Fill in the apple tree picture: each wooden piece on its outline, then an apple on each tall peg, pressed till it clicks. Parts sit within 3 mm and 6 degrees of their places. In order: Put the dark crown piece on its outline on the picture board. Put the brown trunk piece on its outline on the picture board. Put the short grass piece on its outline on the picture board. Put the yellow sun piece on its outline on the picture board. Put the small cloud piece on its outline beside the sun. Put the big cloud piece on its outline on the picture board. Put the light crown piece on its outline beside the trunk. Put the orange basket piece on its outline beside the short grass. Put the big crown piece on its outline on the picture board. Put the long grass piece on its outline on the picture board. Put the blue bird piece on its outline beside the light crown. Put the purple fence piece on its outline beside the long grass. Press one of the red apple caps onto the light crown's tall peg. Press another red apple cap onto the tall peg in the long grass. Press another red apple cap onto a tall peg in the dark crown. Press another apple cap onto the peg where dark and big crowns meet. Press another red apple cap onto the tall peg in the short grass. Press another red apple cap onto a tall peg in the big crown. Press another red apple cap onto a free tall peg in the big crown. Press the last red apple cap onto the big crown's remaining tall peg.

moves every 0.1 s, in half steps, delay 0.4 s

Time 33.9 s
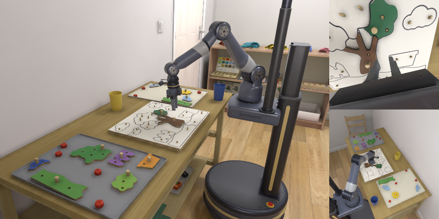C522 R519635584509600496542500591030e579528604

R511498604506572502500
R512500607504574501500
R513500605504574501500
R513502605506574499500
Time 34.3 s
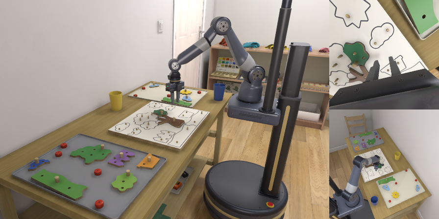C522 R521635608503600494584501554030e582522616

R511506604506574499500
R510518593506564499500
R510530577506554499500
R507530552503536500500
